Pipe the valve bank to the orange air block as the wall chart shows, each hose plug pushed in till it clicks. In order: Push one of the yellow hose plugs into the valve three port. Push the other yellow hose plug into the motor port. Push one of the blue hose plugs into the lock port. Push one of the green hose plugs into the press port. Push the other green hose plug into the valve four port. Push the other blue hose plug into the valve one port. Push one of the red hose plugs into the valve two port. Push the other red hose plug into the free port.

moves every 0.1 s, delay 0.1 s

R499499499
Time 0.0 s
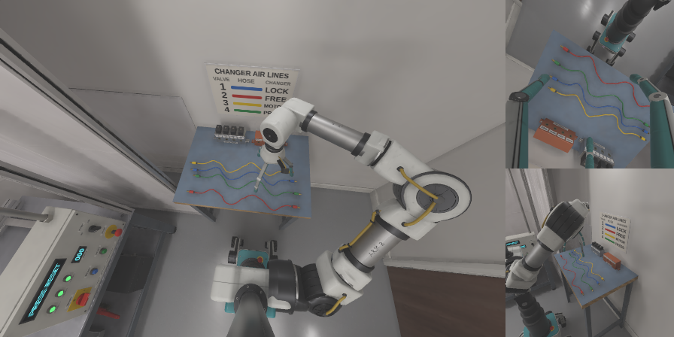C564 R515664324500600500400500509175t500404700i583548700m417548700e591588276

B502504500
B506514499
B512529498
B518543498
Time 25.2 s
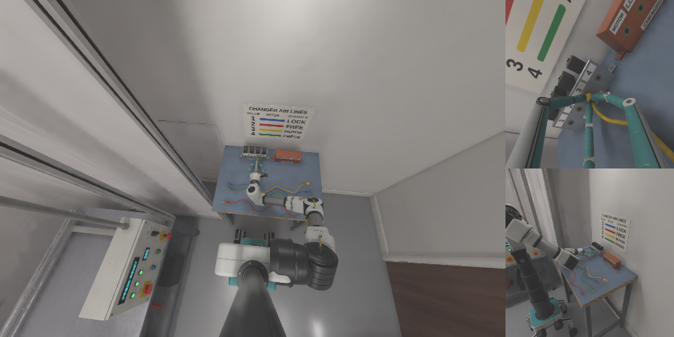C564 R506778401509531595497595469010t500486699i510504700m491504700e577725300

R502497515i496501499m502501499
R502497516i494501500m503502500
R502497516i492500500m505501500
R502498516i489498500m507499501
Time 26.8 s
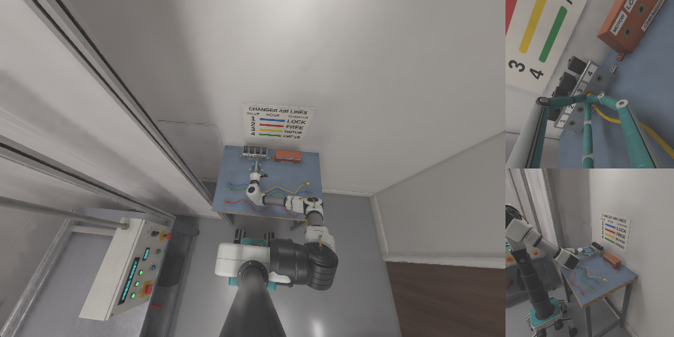C564 R506777400509530595497595470004t500486699i502496700m493499702e577725300

Ri506510499m500505498
Rt500496500i517510504m488506501
Ri523511505m484505502
Rt500497500i517505504m485504502
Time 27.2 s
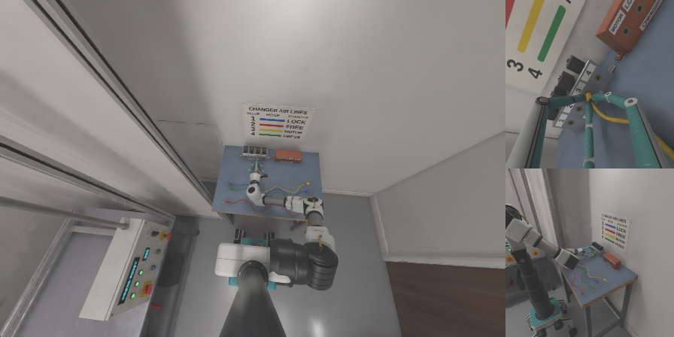C564 R506778399509531595497595470019t500484699i516507701m486505700e577725300

Ri499500499m499502500
Ri490498497m506501499
Ri490498497
Ri495500498m504500499
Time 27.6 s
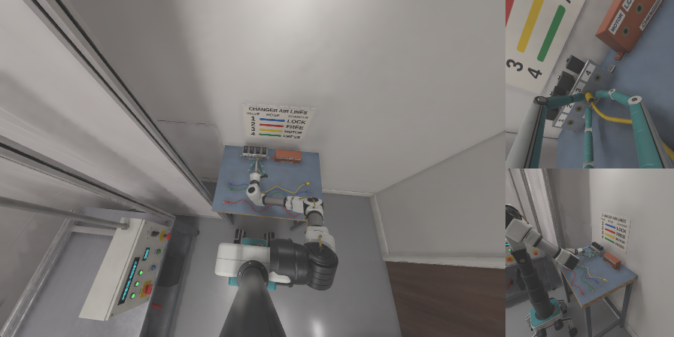C564 R506778399509531595497595469026t500482699i519509701m482508701e577725300

Rm502500499
hold
hold
R499500499
R499501499m500501500
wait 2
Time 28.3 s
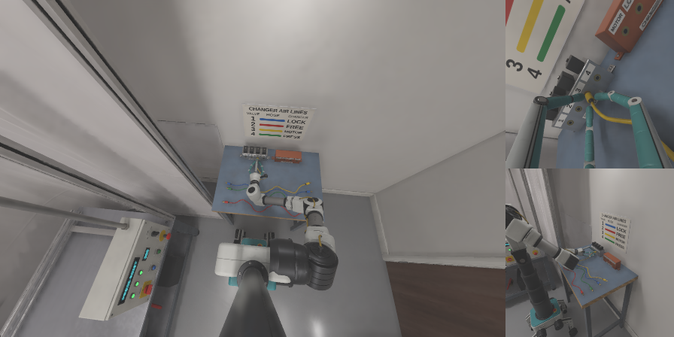C564 R506778399509531595497595469023t500482699i516509700m485508700e577725300

hold
Rt500502500i492496500m508495500
hold
Rt500502500i493496500m506496500
hold
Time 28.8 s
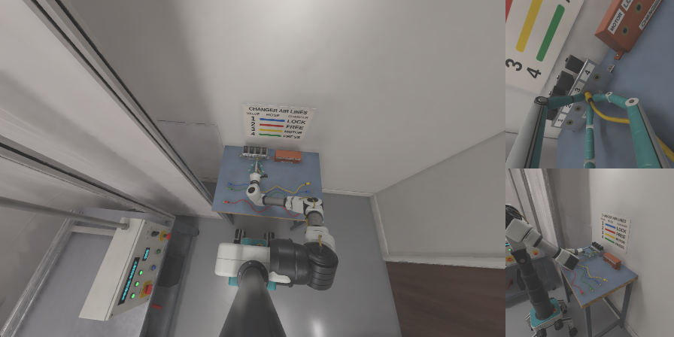C564 R506778399509531595497595469013t500484699i510506700m491506700e577725299

Ri497498499m503498499
Ri495497498m505498498
Ri494497498m506497498
Ri492497498m507497497
Ri491497497m508497497
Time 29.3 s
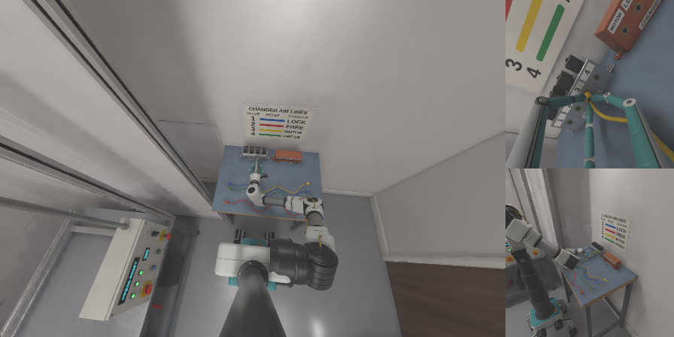C564 R506779399509531595497595469011t500485699i509504700m491504700e577725299

Ri490497497m509498497
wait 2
R499498501
R499498503
R500498506
R500497508
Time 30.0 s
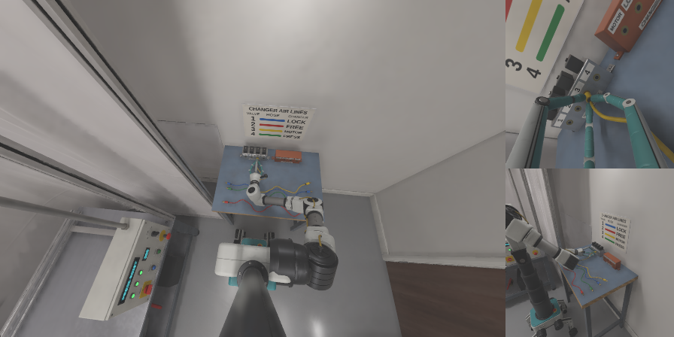C564 R506779399509531595497595469010t500485699i508504700m492504700e577725300

R501497511i499500500m501501500
R501497514m502501500
R501497515i497499499m503500500
R501496516i495496499m505497500
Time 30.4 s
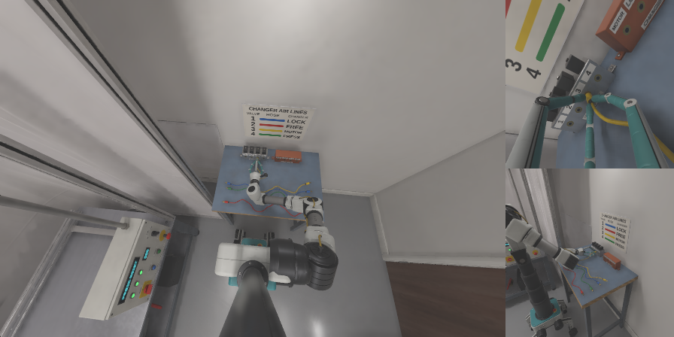C564 R506778402509531595497595469013t500485699i509507700m491506699e577725301

R502496517i493493499m506494500
R503496518i491489500m506491500
R502497515
hold
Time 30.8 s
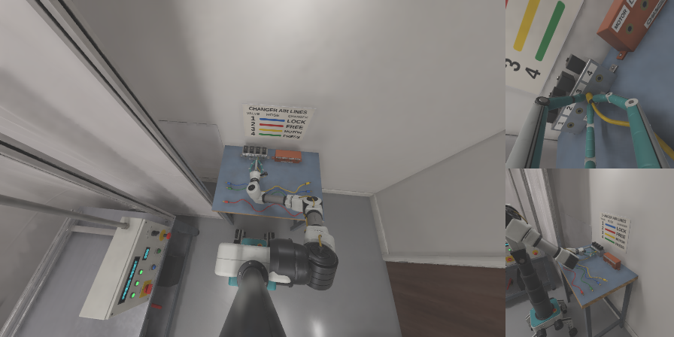C564 R506778404509532594497595468013t500485699i511507700m492506700e576724302

hold
R502496514
R501497507
R501498500
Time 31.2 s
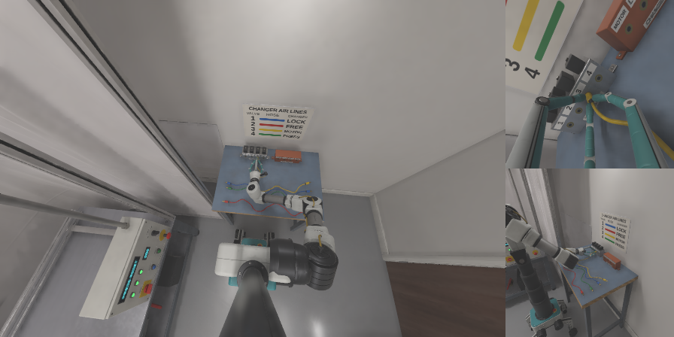C564 R505778404509532594497595468012t500485699i510506701m491505701e576724303

R500499495
R499499492
Ri498501497m503501497
Ri498503495m504504495
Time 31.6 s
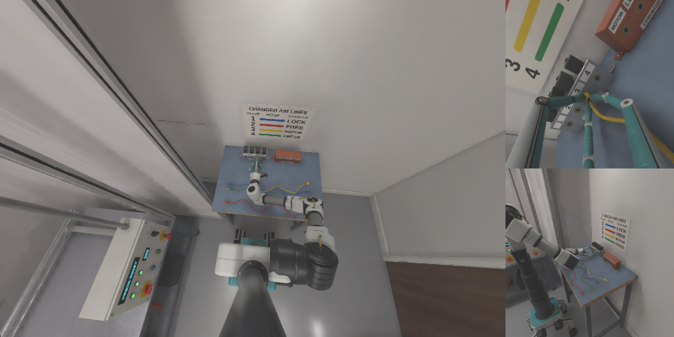C564 R506779400509531595497595469010t500485699i509502702m491502702e577725299

Ri500507496m503508496
R499499497i497505496m505506496
Ri496502499m504502499
Ri498497501m502497501
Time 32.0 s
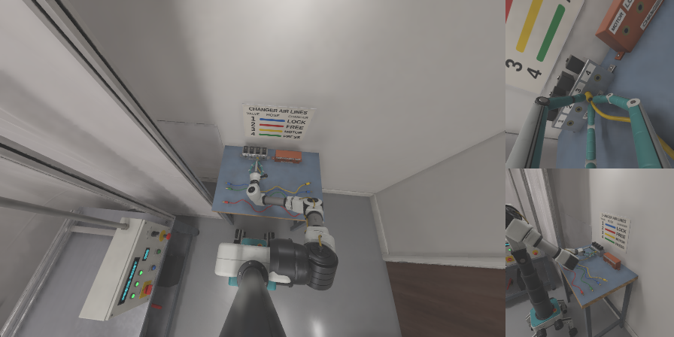C564 R506778400509531595497595469014t500485699i509509697m492509697e577725299

Rt500498500i506501502m493501502
Rm493501501
Ri506502501
hold
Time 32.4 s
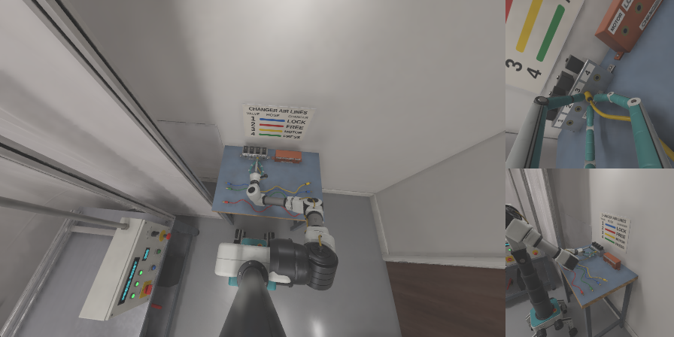C564 R506778399509531595497595469021t500483699i514509699m486509699e577725299

hold
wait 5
R499491497498501500500
R501482494496502500500
R508468489492506501500e513490504
